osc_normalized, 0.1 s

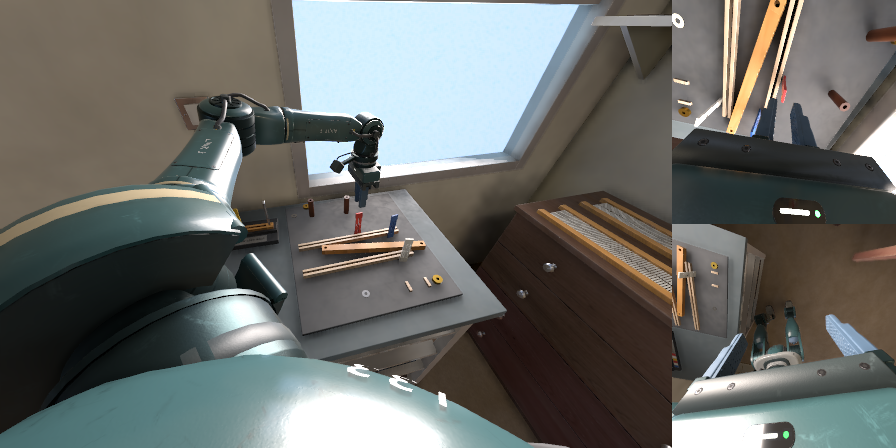R 391 -146 472, 0 0 -100, 0 -100 0, 110. L 510 409 153, -1 0 -100, 42 91 0, 20. Base. Head 47 42. Camera 87 61 548, 51 54 -67, 73 -68 0

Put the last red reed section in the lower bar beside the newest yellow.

[0.000, 0.000, 0.000, 0.000, 0.000, 0.000, -1.00, 0.000, -0.002, -0.007, 0.000, 0.000, 0.000, 0.63, 0.000, 0.000, 0.000, 0.000, 0.000]
